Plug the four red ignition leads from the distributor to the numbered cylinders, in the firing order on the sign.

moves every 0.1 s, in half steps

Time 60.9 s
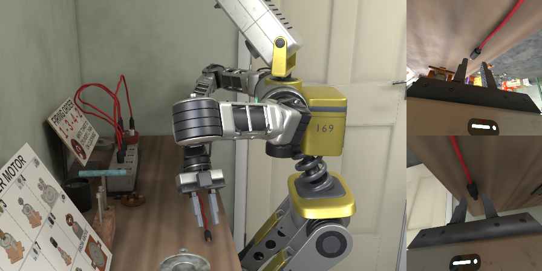C517 R489627629495584554400500491035e510567668 L502627486518584449594500534030e496552448

R500530500e493494493 L497532500499506499500
R499530501e494494495 L499530501500506500500
R500526500e494498495 L500524500
R500516500499502501500e494494495 L500516500
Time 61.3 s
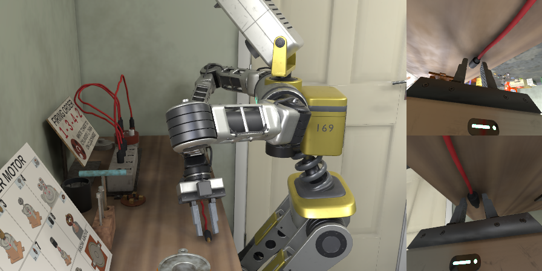C517 R490634629495584554400500491035e509566666 L502634486517584448595500530030e493555450

R500508500e496494496 L499510501
R499502499500500500500e497494497
L500500500
hold
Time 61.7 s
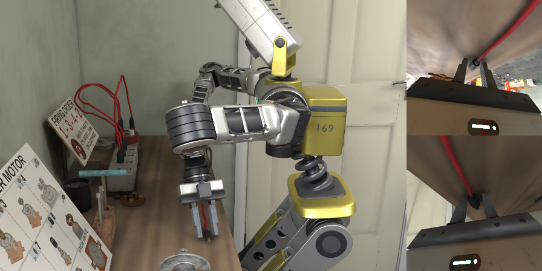C517 R489634629495584554400500491035e508565666 L502634486517584448595500530030e493555450

R501500501500500500465 L500500500500502500470
hold
R500500500
hold
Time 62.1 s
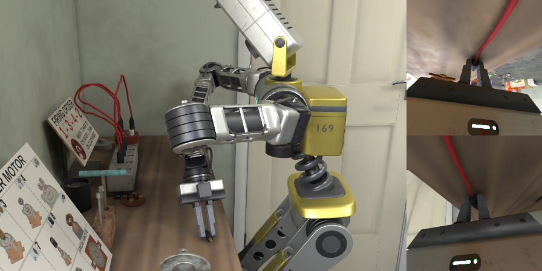C517 R489634629495584554400500491016e508565666 L502634486516584448596500529014e493555450

hold
R500494500 L499492499
R499484499499500501500 L499482499501498501500
R498470496495504503500e509474508 L490468499507496504500
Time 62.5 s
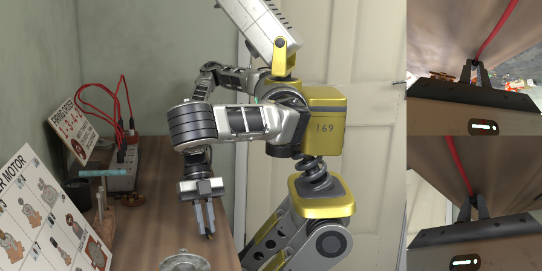C517 R489632629495584553400499492015e509565666 L502632486516584449595500530014e494554449

R495462493488506505500e516458512 L479456497510496506500
R491456486479510508500 L469448496518494510500
R486456480472512510500 L463446497522492514500
R481458476469514510500 L462446501524490516500
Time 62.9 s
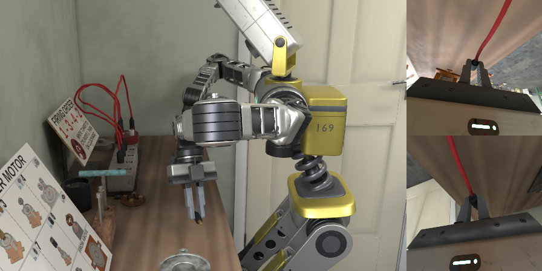C517 R487622625493592539400492500015e514558670 L495620485511592462593503536014e505550440

R477462474469516510500 L463448505525490514500
R473464471468516512500 L464452508526490515500
R471464466468514512500 L467456511525490517500
R468466461470514513500 L467458513525490517500
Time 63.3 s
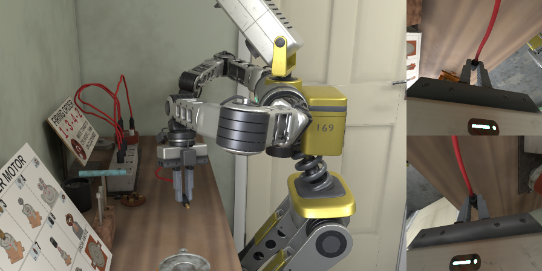C517 R481614618487598517402485515015e520556673 L487610487502598482590506544014e516551433

R465470458470516513500 L467462516526488515500
R465472455468514512500 L468464518525488514500
R463474451468514512500 L469466520524490516500
R461476447468514512500 L469470523525490517500
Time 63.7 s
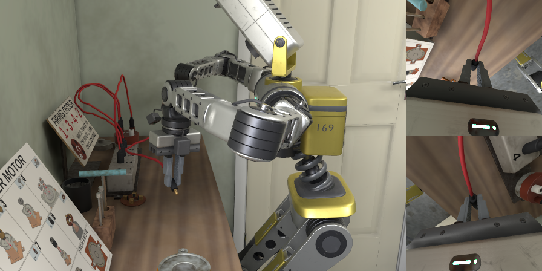C517 R473608608479598496406481530015e520556673 L480602492491600500585507552014e522552430

R457478443468514512500 L469474523526490515500
R457480440468516512500 L470476524526490515500
R455482436468516512500 L471476527525490517500
R455482431468514515500 L469480529525490517500
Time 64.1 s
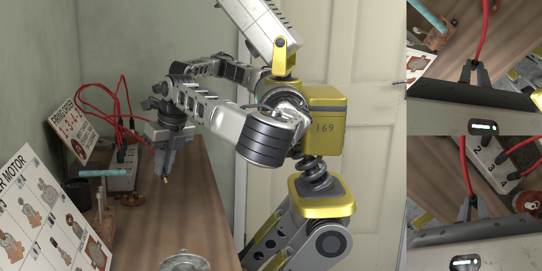C517 R463604595469592476413482545015e516557671 L474596497479596519580506560014e525554428

R453486426468514515500 L471484530526490515500
R450488424470514513500 L472486531526490515500
R451490419468514512500 L471488533526490515500
R451492417468516512500e461514468 L471492533525490517500
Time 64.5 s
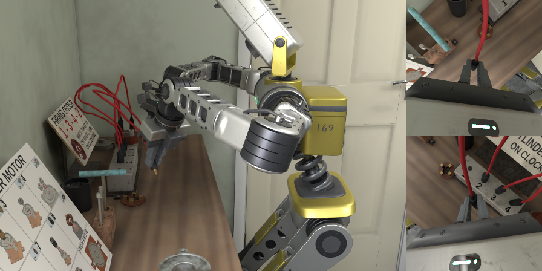C517 R452601578457581460420486558015e508560666 L467594504466587535574502567014e527556427

R450494418470516513500e459516461 L475494531524492516500e507506498
R451498425471514512500e464522463 L483498522518494510500e507500498
R455500439474512512500 L490498515510496506500
R461504460477510511500 L495498509504498504500
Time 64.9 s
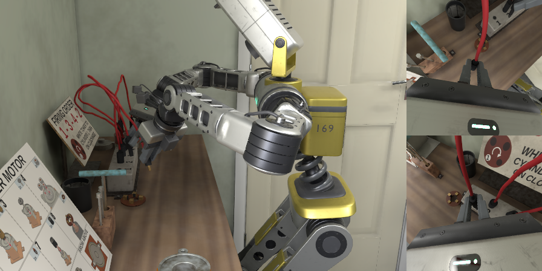C517 R442601563446567449427493568015e500565658 L464593509458580543571500570014e528557427

R465506477478510510500 L499500501
R468508485481510507500
R471508488483508507500
R478508491488506505500 L500500500
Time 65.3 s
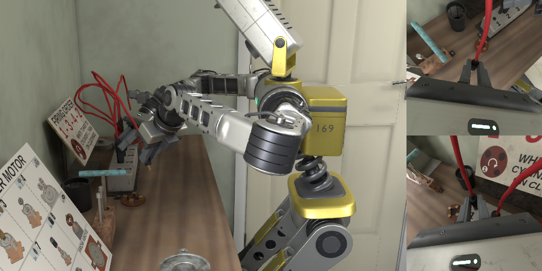C517 R435603559439557444432499573015e499572656 L464593509458580543571500570014e529557427

R487506494492504503500
hold
hold
R500500500
hold
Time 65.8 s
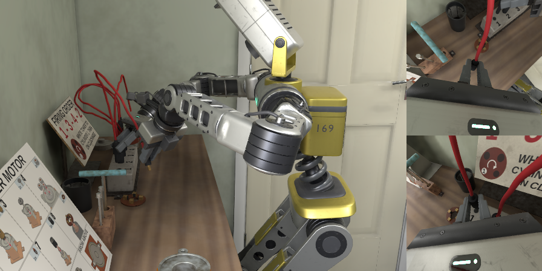C517 R434603559438554444433500574019e498574655 L464593509458580543571500570014e528557427

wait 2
R501502499
R501506499499502501500
R505510497499504501500
R507514495499506501500
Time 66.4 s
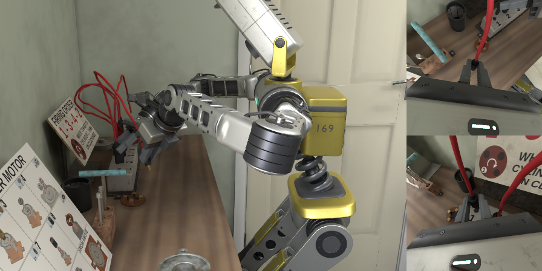C517 R434605558437554444434500575021e499575655 L464593509458580543571500570014e528557427

R504516496
R503516497500502500500
R501520499
R501522499
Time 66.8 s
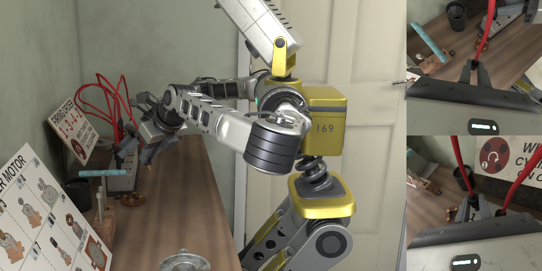C517 R435608558435554446436500576021e498579654 L464593509458580543571500570014e528557427

R500528500501500499500e500508497
R497530500e500508497
R497536500e501514496
R497546500503502497500
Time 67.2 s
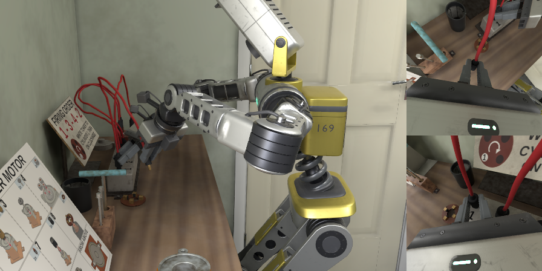C517 R435613557435553446435500576021e499581654 L464593509458580543571500570014e528557427

R497548500504502496500
R496558499
R496550499502500494500
R493554499
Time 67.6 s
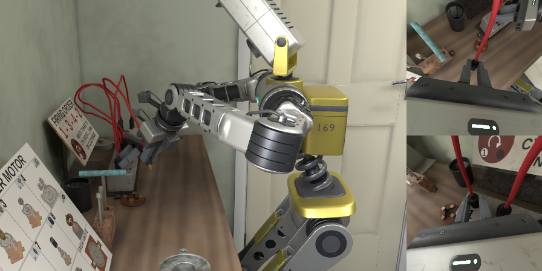C517 R435616557434552445436499576021e499583653 L464593509458580543571500570014e528557427

hold
hold
R494544498
R496534499507502493500
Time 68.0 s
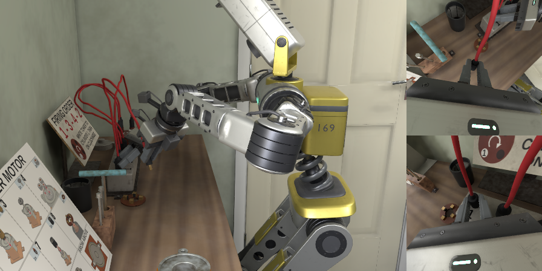C517 R435616557435552445435499576021e500584653 L464593509458580543571500570014e528557427

R497520500505502494500
R499506501502502494500
R500500500
R500494500501500499500
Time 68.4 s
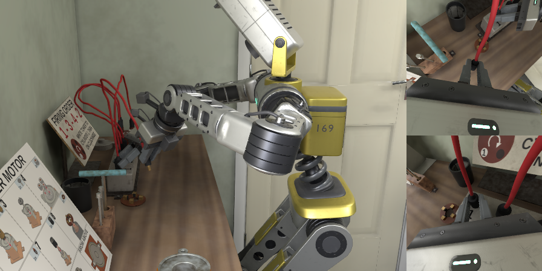C517 R435616557435553446436500577021e499584654 L464593509458580543571500570014e528557427

hold
hold
R501496501
R500510500501500499500
R497522500503500497500e495500493
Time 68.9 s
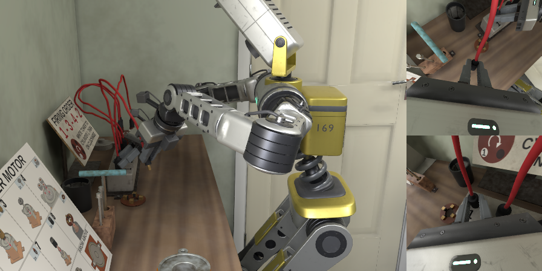C517 R435616557435553446436500576021e499583653 L464593509458580543571500570014e528557427

R497516500
R499506501501502499515
R500504500
R501500499
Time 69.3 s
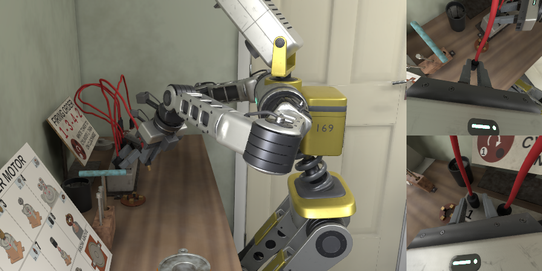C517 R435616557435554446436500577036e499583653 L464593509458580543571500570014e528557427

hold
R501500501 L500500503
R506496505 L498500514501500501500
R513488512 L496500531
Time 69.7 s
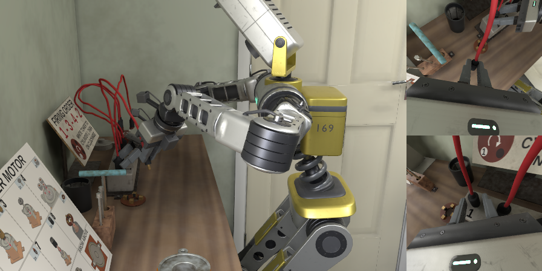C517 R436615558435554446436500577036e499583654 L463593511458580543571500570014e528556427

R523478523 L495502560503500503500
R534470530500498500500 L492502584506500505500
R549470541501494499500 L491500601506502505500
R560476550505490497500e547460555 L491500607506502505500e412452564
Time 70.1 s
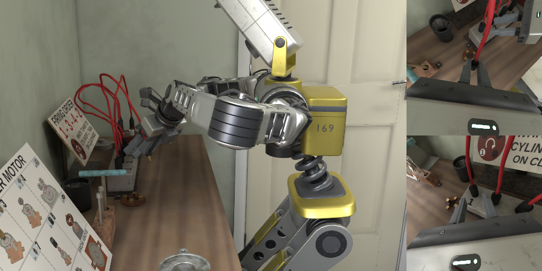C517 R445609566437555445434499575036e505579661 L462593530456577546572500570014e513549435

R567484560508486494500 L490500608507500507500e414456573
R575488566509482492500 L489500605507500507500e420466579
R578492572511480494500 L488500607506502505500e423476587
R578496575512478492500 L488500607506502505500e429484592
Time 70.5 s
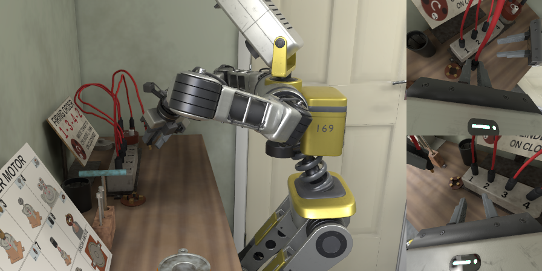C517 R461607580447562442425497566036e521570675 L459593554453573550572500569014e495541453

R576500578514478491500 L487500606507500507500e438490597
R571502579514478491500 L487500606507500507500e446496597
R570506581514476491500 L484500606506500505500e454502598
R567512584514474491500 L481500606506500505500e462506597
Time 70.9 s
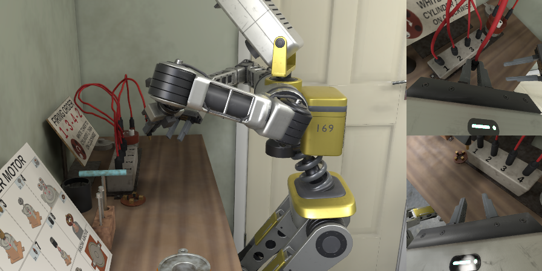C517 R477607598461571441415496552036e544566683 L456594577450569553572499569014e483539475

R561516588514474491500 L480500605507500507500e471510597
R555520592514472491500 L478500603506502508500
R545526591514472491500 L477500602505502507500
R534528586514474491500 L474498602506500505500e491516591
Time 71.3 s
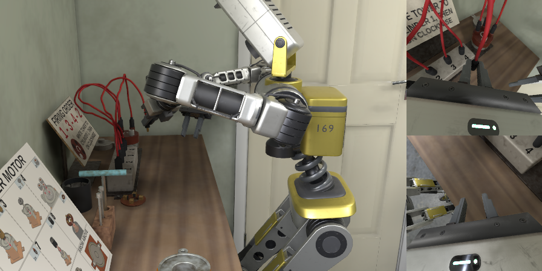C517 R488612617477578442406498534036e562566684 L452594600448564556573500568014e478542496

R521522567511480491500 L468498603506500505500e499518592
R513516543508486494500 L465500597505500507500e504522589
R503510521 L463502584506500508500e506526578
L460502569506502505500e508522563
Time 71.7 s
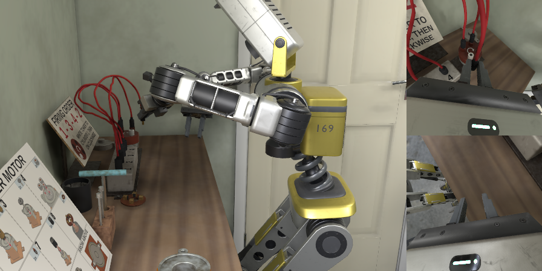C517 R490615625485582444403500526036e565566683 L445594621445559559573500568014e479547516

R500502500501500499500 L459504546504502504500
L458506527503500505500
R500500500 L458508514503500505500
L464508511504500504500
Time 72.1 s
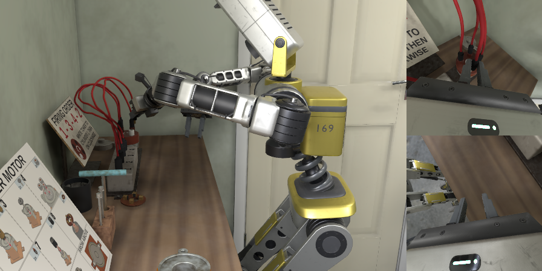C517 R490615625485582445403500526036e565566683 L437595627444556561574500568014e480551523

L472508507
L482506505
hold
L497502500
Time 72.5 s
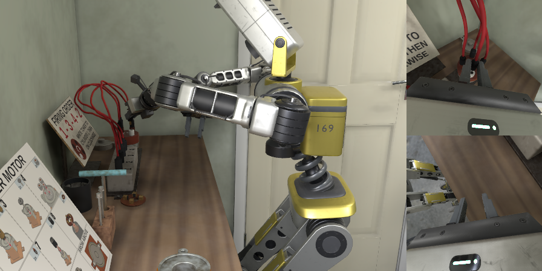C517 R490615625485582445403500526036e565566683 L434596628444555562574500568015e480554525

hold
hold
hold
hold
L500502500
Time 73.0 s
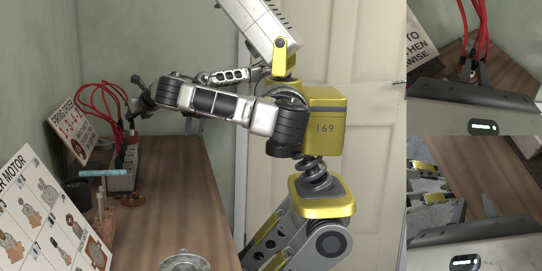C517 R490615625485582445403500526036e565566683 L434597628444555562574500568015e480554525

L501504501
L503510503
L503516503499502501500
L501518501
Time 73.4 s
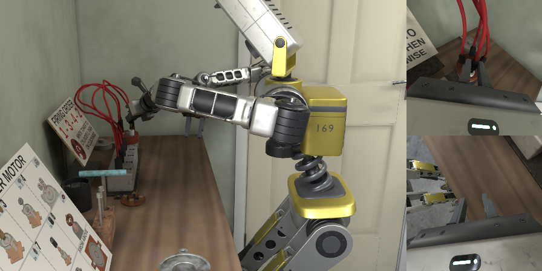C517 R490615625485582445403500526036e565566683 L434599629444555562574500567015e480555525

L501518501
L501518501
L500520500
L499522499
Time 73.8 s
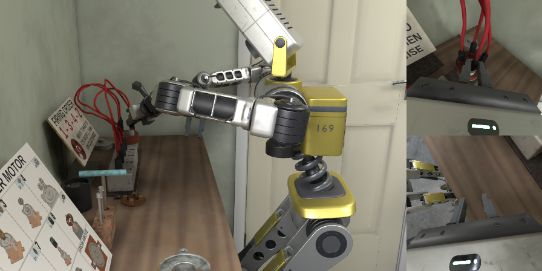C517 R490615625485582445403500526036e565566683 L434602629444555562574501567015e480557526

L497528500499500499500
L497532500497500497500
L497538500
L494546500496498496500
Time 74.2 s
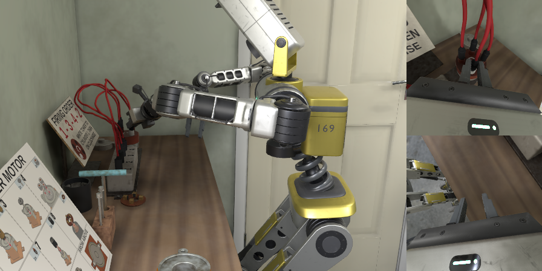C517 R491614625485582445403500526036e565566683 L434605629443554562574501567015e480560526

L494548500495498493500
L494552500
L493556502493500493500
hold
L493554502
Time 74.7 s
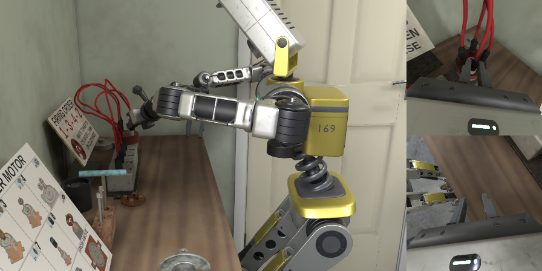C517 R491614624485582445403499526036e565566683 L434605629443553563574500567015e480561526

L493546502
L496534502493498493500e505500510
L496520502494498495500
L499508501496498496500
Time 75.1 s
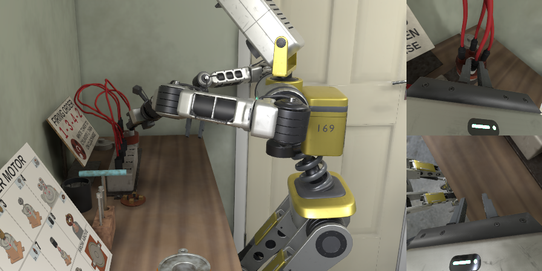C517 R490615625485582445403500526036e565566683 L434605629443553563574500567015e480560526

L499500501
L500496500499500499500
L500494500
hold
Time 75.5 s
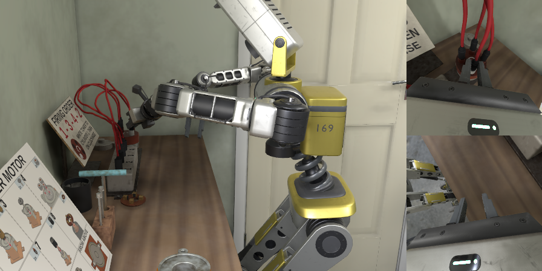C517 R490615625485582445403500526036e565566683 L434605629443555562574500567015e480559526

hold
L500498500
L500502500500500500500
L500508500
L499516499499500499500
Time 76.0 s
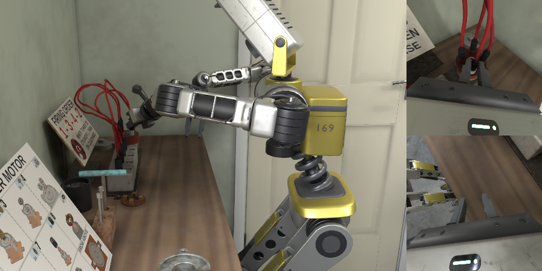C517 R490614625485582445403500526036e565566683 L434605629443555562574500567015e480559526

L499524499
L499532499497500497500
L497540497496500496500
L496548499
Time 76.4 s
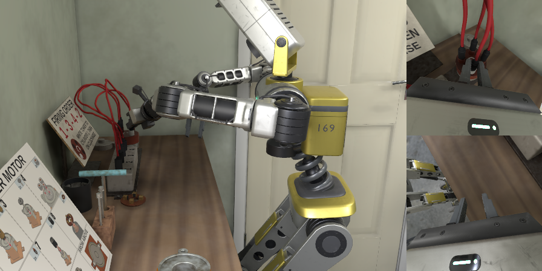C517 R491614625485582445403500526036e565566683 L434605629443553563574500567015e480560526

L496552499493498493500
L496554499491498492500
L494556500
L494554500
L494546500
L496538499493498493500
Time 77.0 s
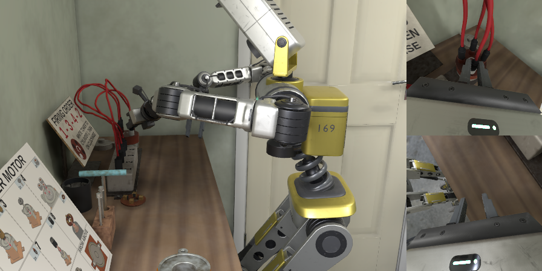C517 R491614625485582445403500526036e565566683 L434605629443553563574500567015e480561526

L499526499
L499514499494498495500
L500508500496500496500e503490505
L501504499497500497500
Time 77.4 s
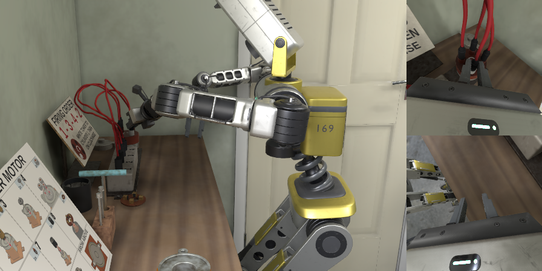C517 R490615625485582445403500526036e565566683 L434605629444554562574500567015e480559526

hold
hold
L501504499499500499515
hold
hold
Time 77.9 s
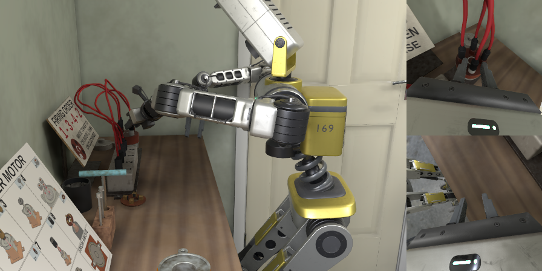C517 R490615625485582445403500526036e565566683 L435606629444555562574500567030e480559526

hold
hold
L504494496
L511486488
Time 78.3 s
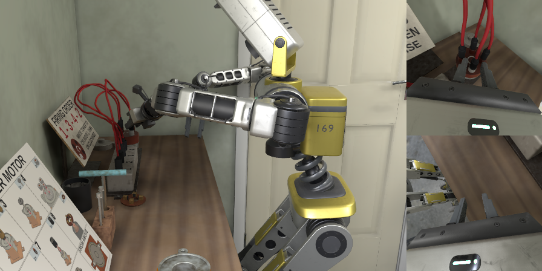C517 R490615625485582445403500526036e565566683 L435605628444555562574500567030e480558525

R500500500 L519476479
L528468474
L538460478
L546456484
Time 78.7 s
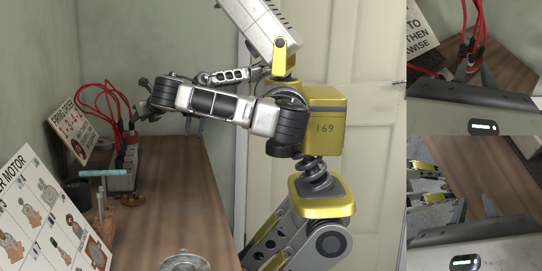C517 R490615625485582445403500526036e565566683 L442597623444555562574500567030e478553519

L553454494e505462488
L554456500e508462499
L543468503e509470502
L529480504e506484505
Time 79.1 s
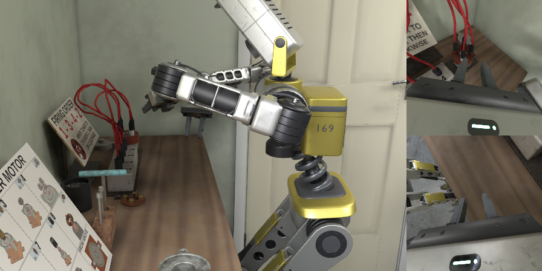C517 R490615625485582445403500526036e565566683 L452589623444555562574500567030e480545518

L513490503
hold
hold
hold
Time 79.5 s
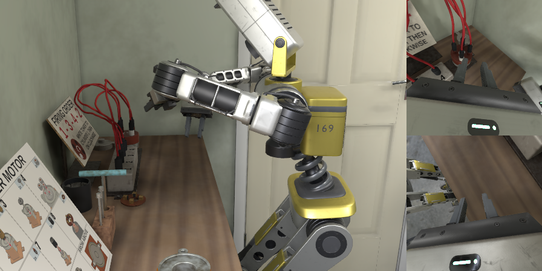C517 R490615625485582445403500526036e565566683 L453588623444555562574500567030e480545518

hold
hold
hold
hold
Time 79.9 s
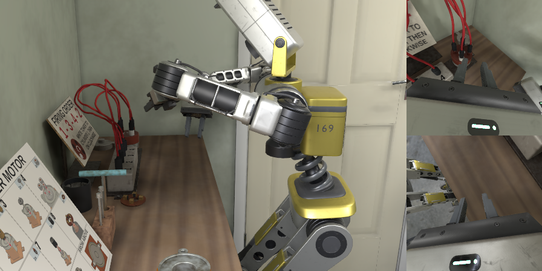C517 R490615625485582445403500526036e565566683 L453588623444555562574500567030e480545518

done
